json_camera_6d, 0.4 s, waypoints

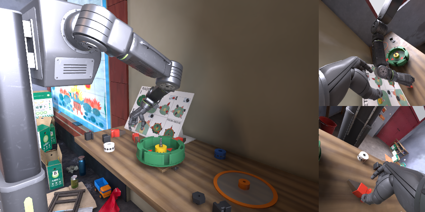R -122 118 994, -2 98 21, -97 3 -24, 30, tips 13 10 105, 13 68 106, 5 37 62, -8 34 56, -18 33 50. L -116 -215 1008, -2 98 21, -83 -13 54, 33, tips 12 -7 104, 12 -70 105, 5 -36 62, -8 -34 55, -18 -33 50. Base. Camera 407, 2 -98 -21
{"right": {"position": [-0.122, 0.118, 0.994], "rotation": [0.246, 0.213, -0.946, -0.969, 0.035, -0.244], "gripper": 0.030, "thumb": [0.013, 0.010, 0.105], "index": [0.013, 0.068, 0.106], "middle": [0.005, 0.037, 0.062], "ring": [-0.008, 0.034, 0.056], "little": [-0.018, 0.033, 0.050]}, "left": {"position": [-0.116, -0.215, 1.008], "rotation": [-0.560, 0.164, -0.812, -0.829, -0.132, 0.544], "gripper": 0.033, "thumb": [0.012, -0.007, 0.104], "index": [0.012, -0.070, 0.105], "middle": [0.005, -0.036, 0.062], "ring": [-0.008, -0.034, 0.055], "little": [-0.018, -0.033, 0.050]}, "base": [0.000, 0.000, 0.000]}

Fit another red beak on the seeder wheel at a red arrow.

{"right": {"position": [-0.122, 0.163, 1.005], "rotation": [0.254, 0.211, -0.944, -0.967, 0.036, -0.252], "gripper": 0.030, "thumb": [0.013, 0.010, 0.105], "index": [0.012, 0.068, 0.106], "middle": [0.005, 0.037, 0.062], "ring": [-0.009, 0.034, 0.055], "little": [-0.017, 0.033, 0.050]}, "left": {"position": [-0.116, -0.215, 1.008], "rotation": [-0.560, 0.164, -0.812, -0.829, -0.132, 0.544], "gripper": 0.033, "thumb": [0.012, -0.008, 0.104], "index": [0.012, -0.069, 0.105], "middle": [0.005, -0.037, 0.061], "ring": [-0.008, -0.034, 0.055], "little": [-0.018, -0.033, 0.050]}, "base": [0.000, 0.000, 0.000]}
